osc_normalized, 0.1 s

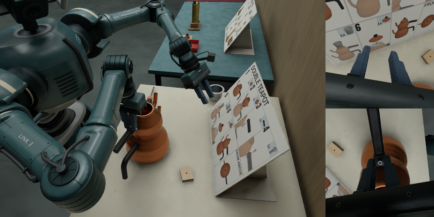R 305 -62 210, 1 -1 -100, -99 12 -1, 16. L 532 145 188, 53 -25 -81, -42 -91 0, 35. Base. Camera 543 -512 706, -21 72 -66, 97 23 -5

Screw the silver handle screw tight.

[0.000, 0.000, 0.000, 0.000, 0.000, 0.000, 0.77, 0.000, 0.000, 0.000, 0.000, 0.000, 0.000, 0.37, 0.000, 0.000, 0.000]
